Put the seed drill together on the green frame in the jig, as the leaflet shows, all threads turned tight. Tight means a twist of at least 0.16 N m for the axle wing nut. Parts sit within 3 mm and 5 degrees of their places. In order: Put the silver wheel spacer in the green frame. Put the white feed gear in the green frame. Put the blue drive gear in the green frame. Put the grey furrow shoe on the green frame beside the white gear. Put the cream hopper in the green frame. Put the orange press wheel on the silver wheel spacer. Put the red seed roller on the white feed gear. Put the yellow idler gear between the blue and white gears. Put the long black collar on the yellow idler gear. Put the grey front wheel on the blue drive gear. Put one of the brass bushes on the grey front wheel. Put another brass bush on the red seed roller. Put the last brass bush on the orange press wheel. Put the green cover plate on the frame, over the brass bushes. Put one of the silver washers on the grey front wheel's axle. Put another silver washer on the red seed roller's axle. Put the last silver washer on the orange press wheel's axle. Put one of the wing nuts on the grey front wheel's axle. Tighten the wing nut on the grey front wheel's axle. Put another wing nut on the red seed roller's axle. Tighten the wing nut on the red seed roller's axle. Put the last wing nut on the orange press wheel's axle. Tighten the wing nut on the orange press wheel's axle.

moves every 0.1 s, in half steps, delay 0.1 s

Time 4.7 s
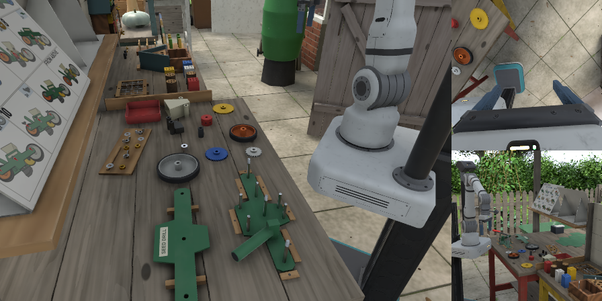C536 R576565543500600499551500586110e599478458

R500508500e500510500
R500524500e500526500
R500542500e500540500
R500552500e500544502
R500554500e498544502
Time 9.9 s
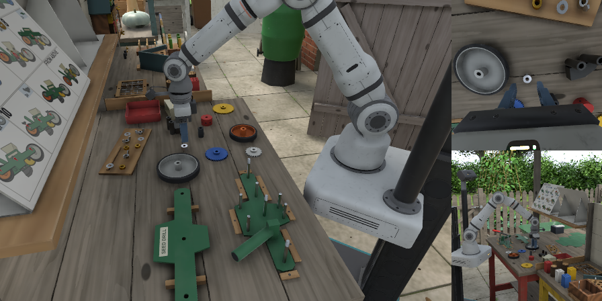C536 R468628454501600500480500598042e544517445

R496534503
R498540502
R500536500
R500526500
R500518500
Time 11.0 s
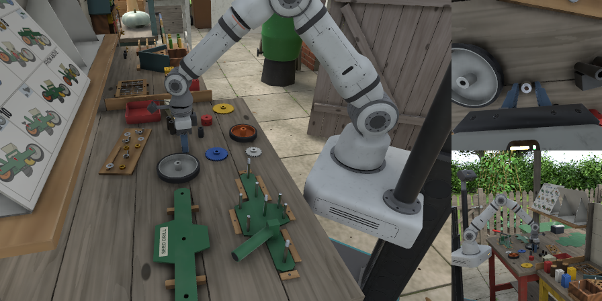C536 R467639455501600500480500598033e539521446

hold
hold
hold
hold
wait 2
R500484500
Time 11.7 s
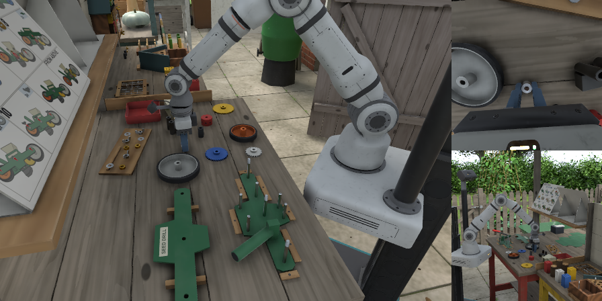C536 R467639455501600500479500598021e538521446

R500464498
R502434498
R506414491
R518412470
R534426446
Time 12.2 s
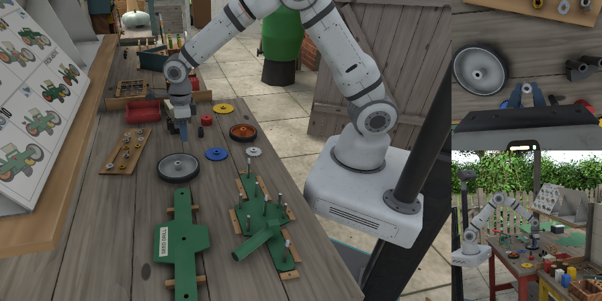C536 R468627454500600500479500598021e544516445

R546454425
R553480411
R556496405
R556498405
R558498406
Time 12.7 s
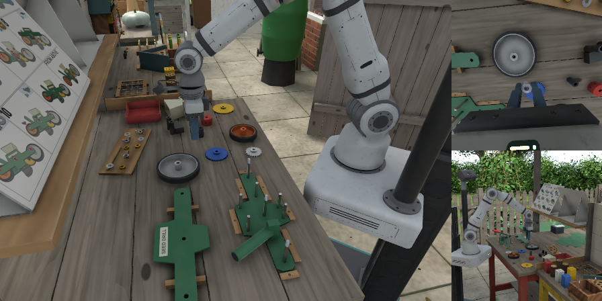C536 R480616434500600500479500598021e558507436

R556498405
R556498405
R556498405
R558498406
R558500406
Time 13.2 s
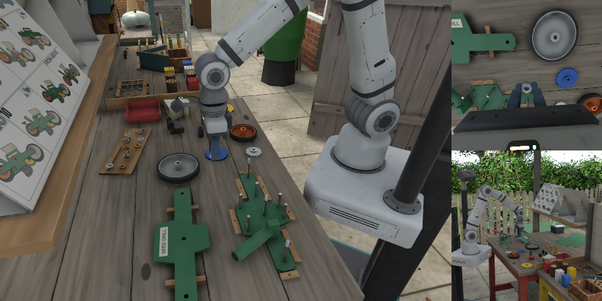C536 R495615409500600501479499598021e568503428

R556498405
R556498405
R556498405
R556498407
R556498407
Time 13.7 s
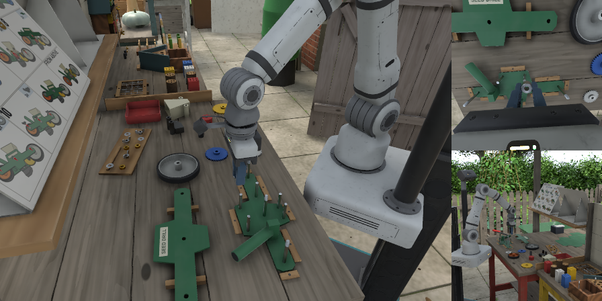C536 R510615384500600501479499598021e576502421

R558498404
R558498404
R554498407
R550498414
R544502426
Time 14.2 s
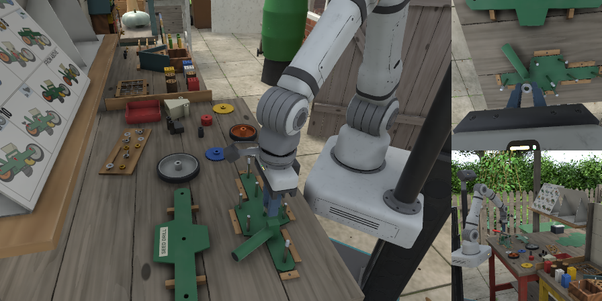C536 R526615359500600501479499598021e580502412

R531508444
R519514465
R509516484
R503512493
R502508500
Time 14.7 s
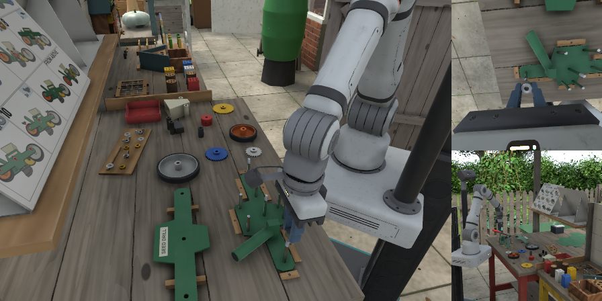C536 R533617346500600501479499598021e580504405

hold
R500500500
hold
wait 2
R496498501
R492498500
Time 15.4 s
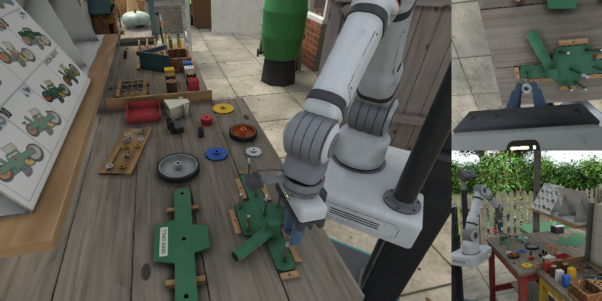C536 R534618346500600500479500598021e580504405

hold
R496500499
hold
hold
hold
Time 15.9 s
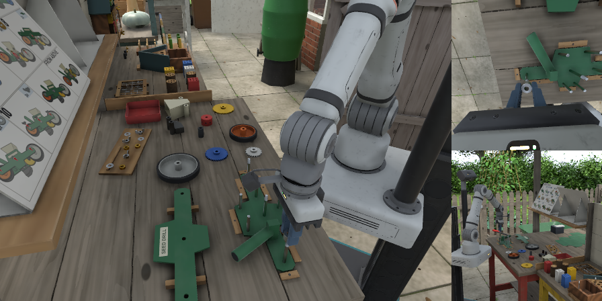C536 R532618346500600500479500598021e579505405

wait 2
R500506502
R500512502
R500516502
R498514500
R498512500
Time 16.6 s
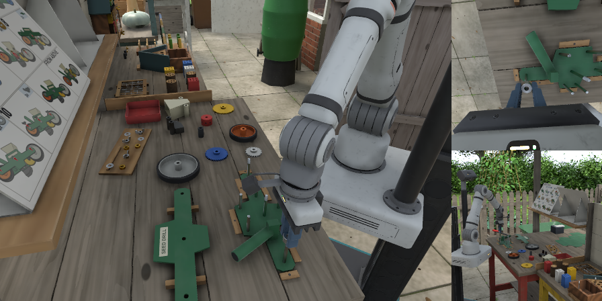C536 R532621346501600501479500598021e578505404

R500512500
hold
hold
hold
R500510500
R500522500
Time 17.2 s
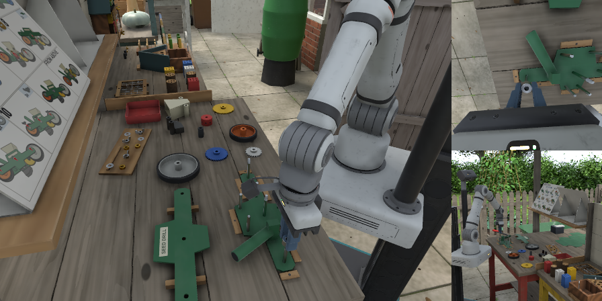C536 R532623346500600500479500598021e578506403

R500534500
R500538500
R500542500
R500540500
R500532500
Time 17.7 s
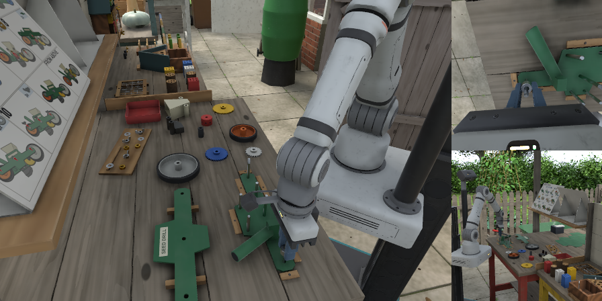C536 R532631346501600501479500598021e574509399

R500524500
R500518500
R500512500
hold
hold
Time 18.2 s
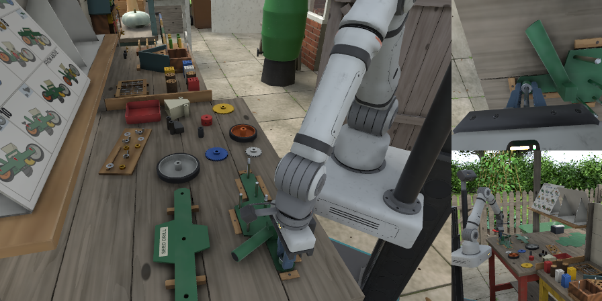C536 R532638346500600500479500598021e572511396

R500500500500500500511
hold
hold
hold
hold
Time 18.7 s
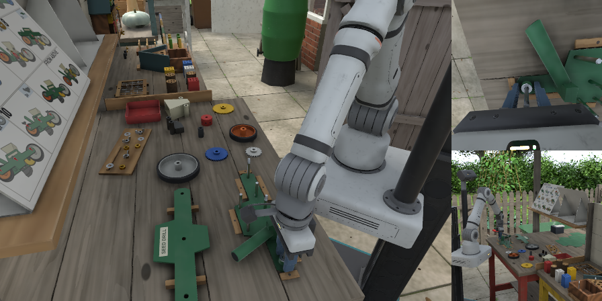C536 R532638346500600500479500598032e572511396

hold
R500484500
R500466500
R500446502
R500434502
R500428500
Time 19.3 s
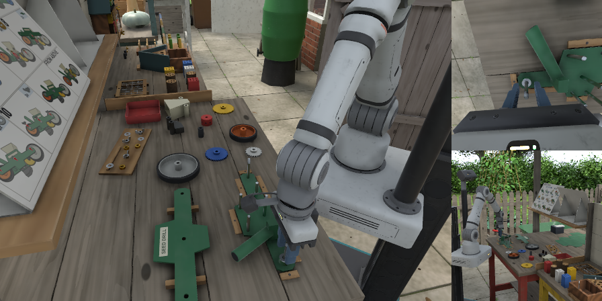C536 R532630346500600500479500598032e574509399

R501432504500500500510
R499452523
R496472548
R495488575
R495496595
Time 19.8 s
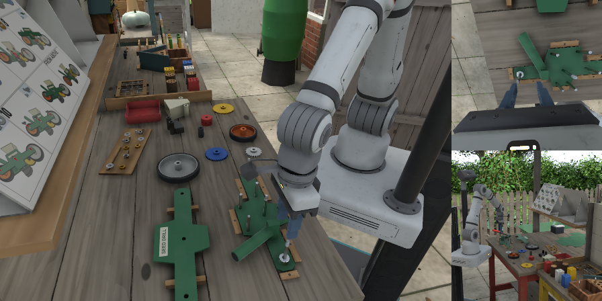C536 R532617353500600500479500598042e580503408

R493500606
R494500608
R494500608
R494500608
R492500610
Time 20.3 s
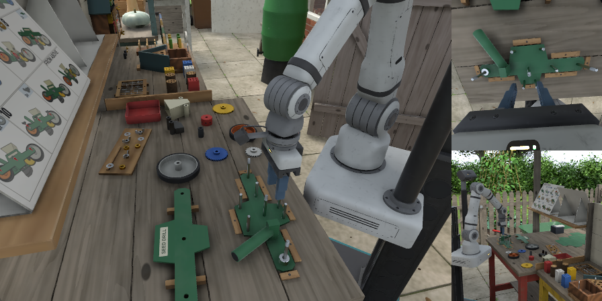C536 R530616381501600500479501598042e586499423

R492500610
R494500608
R494500608
R492500610
R492500610
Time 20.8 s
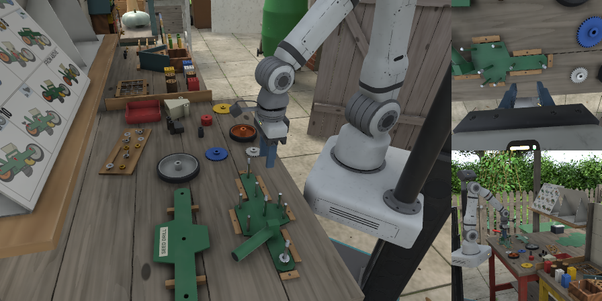C536 R528616409501600499479501598042e593496433

R492500610
R492500610
R492504608
R493512604
R494534581
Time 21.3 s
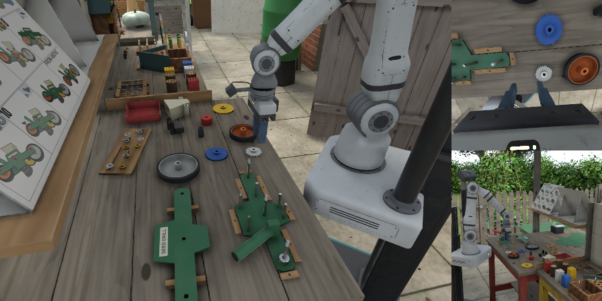C536 R526617438501600499479501598042e595496437

R496554552
R497554525
R498542509
R500528502
R500516500
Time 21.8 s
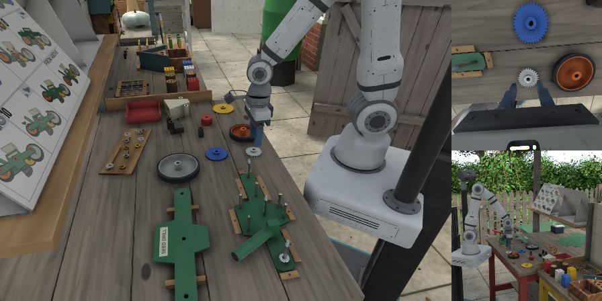C536 R525629448501600500479501598042e584498440

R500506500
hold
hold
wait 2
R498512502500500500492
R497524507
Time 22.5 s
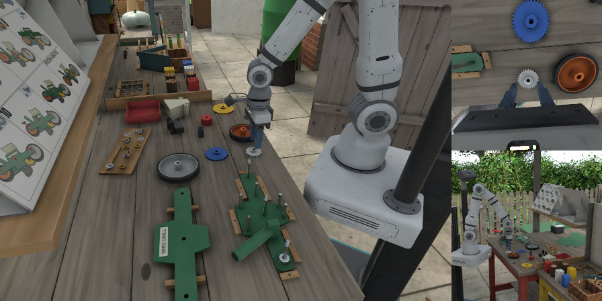C536 R525630448501600500479500598042e582498440

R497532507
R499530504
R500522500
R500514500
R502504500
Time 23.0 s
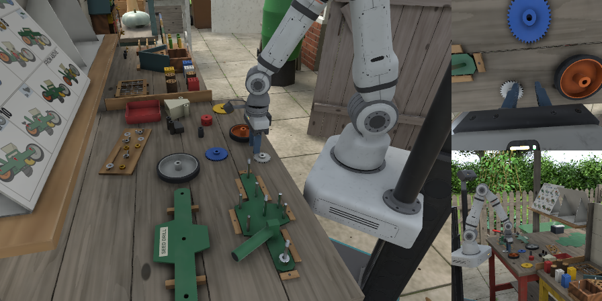C536 R525636449501600500479501598034e576500442

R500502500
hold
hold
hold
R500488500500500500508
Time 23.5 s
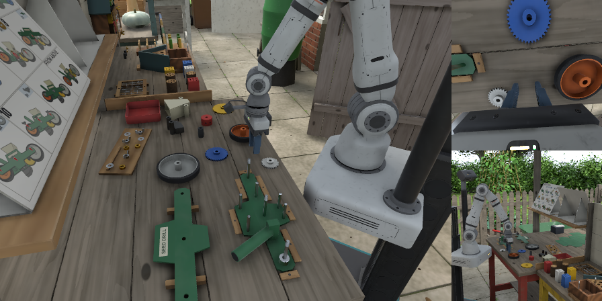C536 R525636449501600500479500598034e576500442

R500478500
R500474500
R498476498
R498482498
R500488500
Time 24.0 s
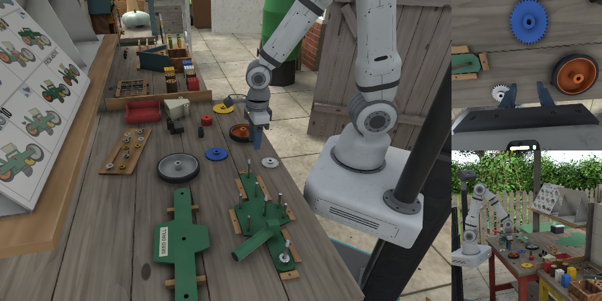C536 R525631449501600500479500598042e580499441

hold
hold
R500500500
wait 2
R500484500
R500466498
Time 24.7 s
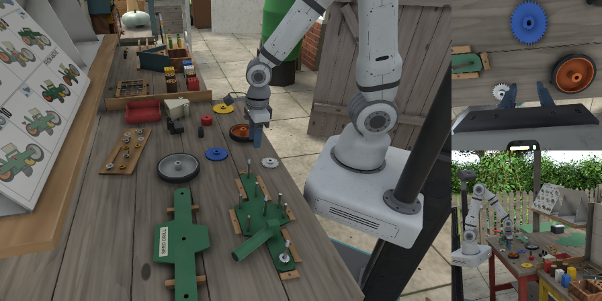C536 R525630449501600500479500598042e582498441

R500446490
R498438480
R494452471
R493474467500502500500
R492490473
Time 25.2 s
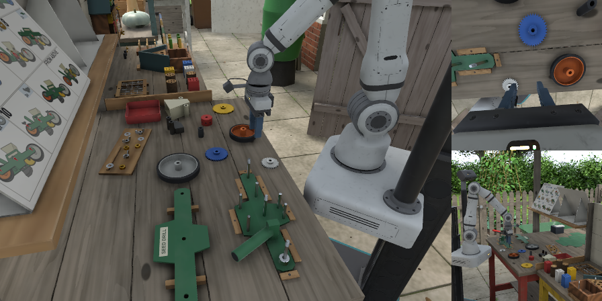C536 R524618445501600500479500598042e593496439

R496498482
R498500492
hold
hold
hold
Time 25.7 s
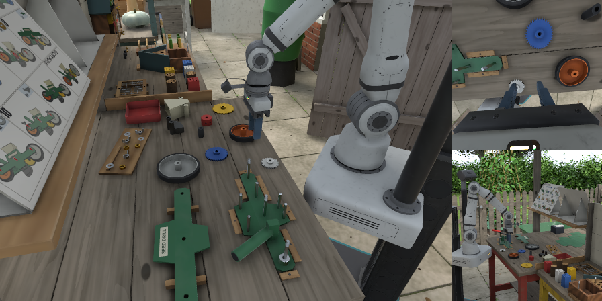C536 R523616441501600500480500598042e593496438

B496500500
B487500500
B475500500
B468500500
B469500500
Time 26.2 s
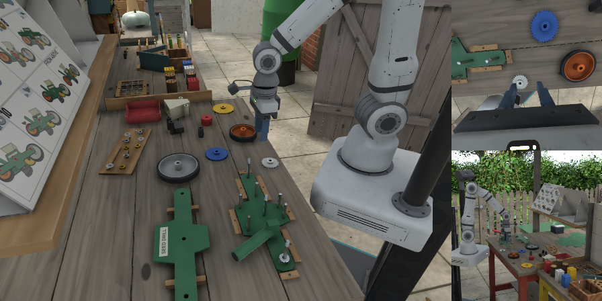C536 R530616437501600500480500598042e598496435

B477500500
hold
hold
hold
hold
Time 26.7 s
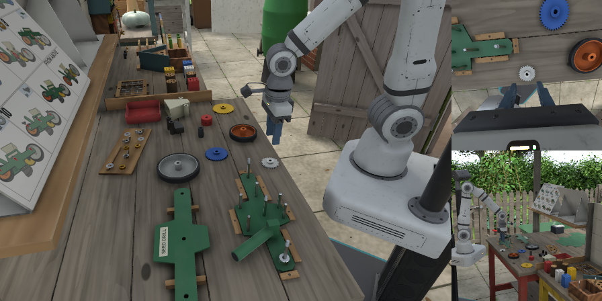C536 R536617433501600500480500598042e606496430

hold
R500500500
hold
hold
hold
R500512500
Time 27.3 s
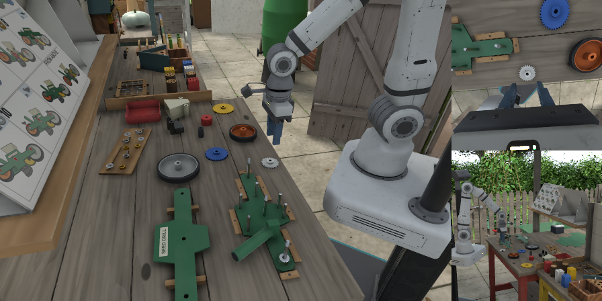C536 R536616433500600500480500598042e606496430

R500526500
R500542500
R498550500
R498546500
R500534500
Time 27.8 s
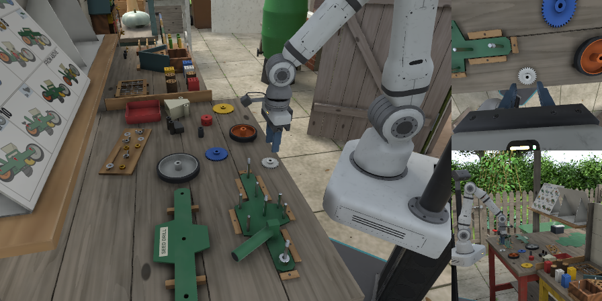C536 R536624433501600500480500598042e599497431

R502522500
R500512500
R500506500500498500500
hold
hold
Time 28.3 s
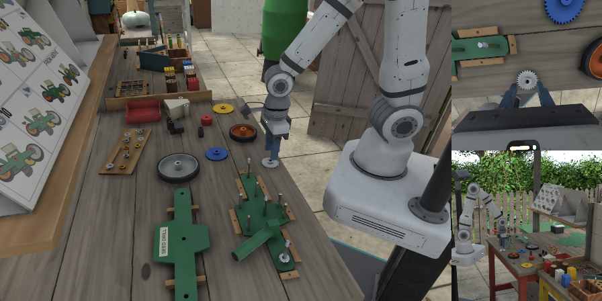C536 R536630433501600500479500598042e594499431

hold
hold
R500512502500500500492
R500524502
R500530502
R500528502
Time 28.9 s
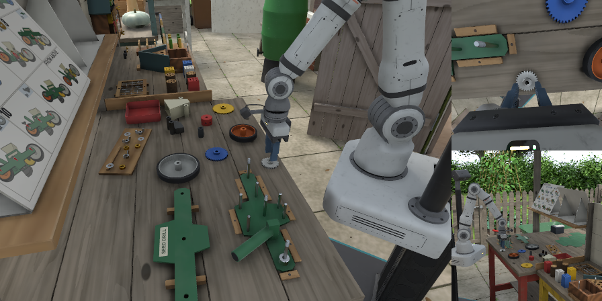C536 R536633433501600500479500598034e591499431

R500522502
R500514500
hold
R500500500
hold
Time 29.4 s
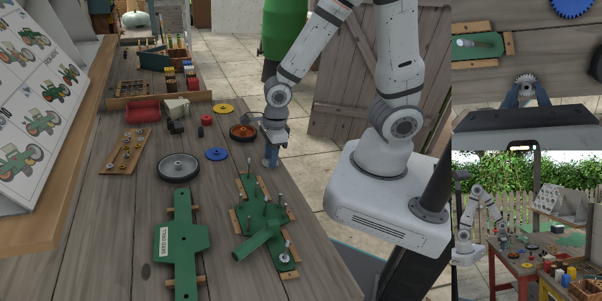C536 R536638433501600500479500598034e586501431

hold
R500500500500502500466
hold
hold
hold
hold
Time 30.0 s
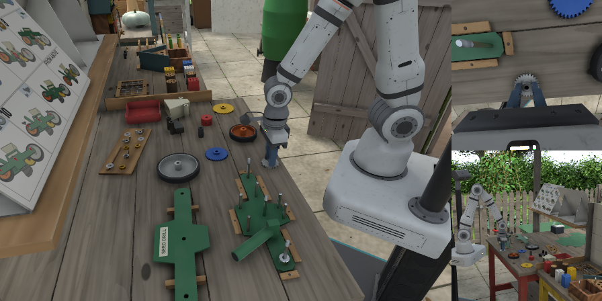C536 R536638434501600500480500598021e586501431

hold
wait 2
R500484500
R500464500
R500436498
R498416490
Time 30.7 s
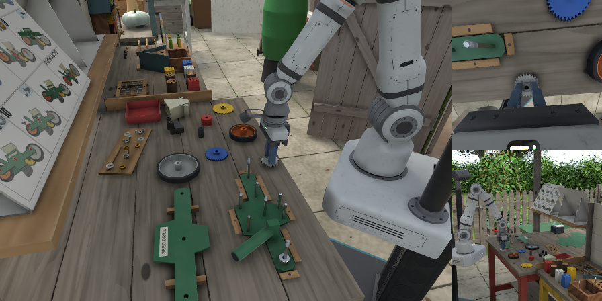C536 R536634434501600500480500598020e590500431

R495412466
R488424441
R483454416
R479480400
R478494392498502500500
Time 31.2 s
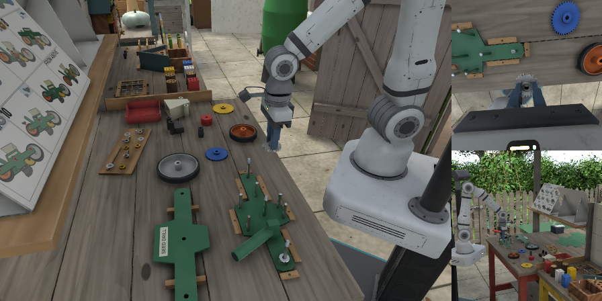C536 R534615422500600501480499598020e605497429

R475496391
R475498391
R476500393
R480500402
R483500416498502500500
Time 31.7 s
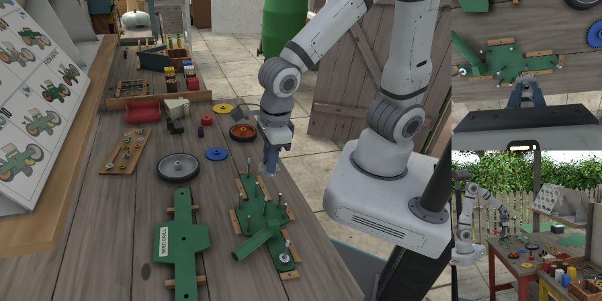C536 R528614394500600501481499598020e596498421

R487508437
R490516459
R494518481
R499514494500500500500
hold
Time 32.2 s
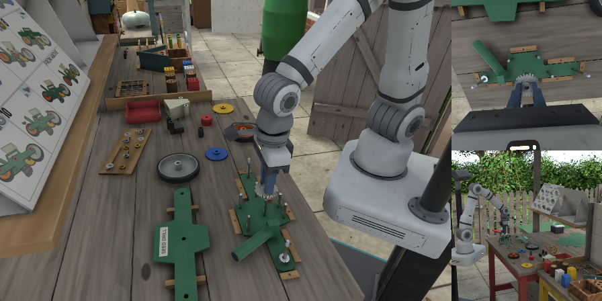C536 R525616379500600500482500598020e590501415

R500502500
hold
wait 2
R502506500
R502514500500500498500
R502516500
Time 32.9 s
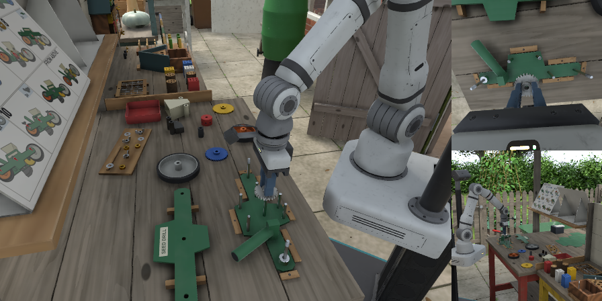C536 R525617379500600500482500598020e589501414

R500514500
R500512500
R500512500
hold
R500502500
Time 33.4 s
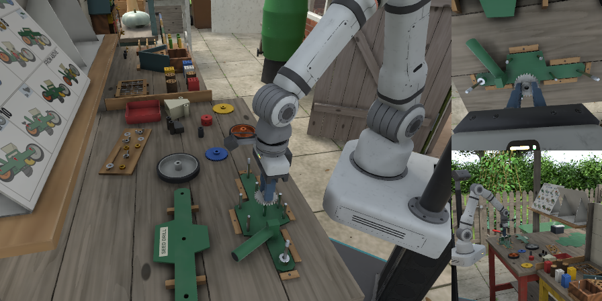C536 R525621379501600500482500598020e587502413

hold
hold
R500510500
R500522500
R500534500
R500538500
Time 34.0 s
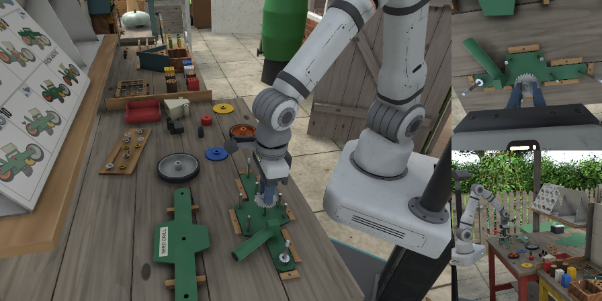C536 R525624379501600500482500598020e585503412

R500542500
R500540500
R500534500
R500524500
R500516500
